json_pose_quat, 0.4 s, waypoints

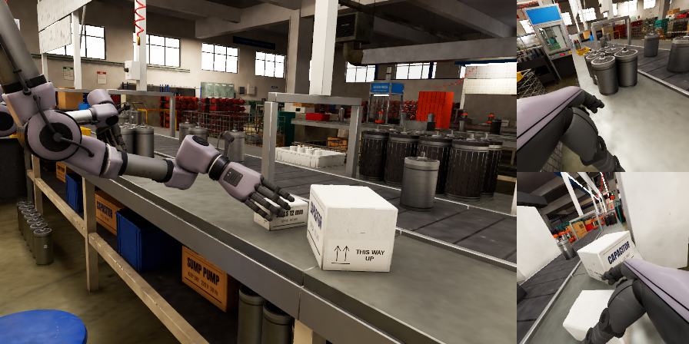R 597 -389 73, 80 -19 -57, -23 -97 0, 96, tips 15 -12 123, 26 105 124, 5 106 125, -16 106 122, -40 102 103. L 543 425 102, 40 -1 -92, -10 -99 -4, 96, tips 15 12 123, 26 -105 124, 5 -106 125, -16 -106 122, -40 -102 103. Base. Camera -26 -997 302, 67 72 -19, 74 -67 5
{"right": {"position": [0.597, -0.389, 0.073], "rotation": [0.055, 0.879, -0.102, 0.463], "gripper": 0.096, "thumb": [0.015, -0.012, 0.123], "index": [0.026, 0.105, 0.124], "middle": [0.005, 0.106, 0.125], "ring": [-0.016, 0.106, 0.122], "little": [-0.040, 0.102, 0.103]}, "left": {"position": [0.543, 0.425, 0.102], "rotation": [0.007, -0.978, 0.053, -0.203], "gripper": 0.096, "thumb": [0.015, 0.012, 0.123], "index": [0.026, -0.105, 0.124], "middle": [0.005, -0.106, 0.125], "ring": [-0.016, -0.106, 0.122], "little": [-0.040, -0.102, 0.103]}, "base": [0.000, 0.000, 0.000]}

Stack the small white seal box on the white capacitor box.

{"right": {"position": [0.607, -0.391, 0.056], "rotation": [0.051, 0.880, -0.099, 0.461]}, "left": {"rotation": [0.007, -0.978, 0.054, -0.203]}}
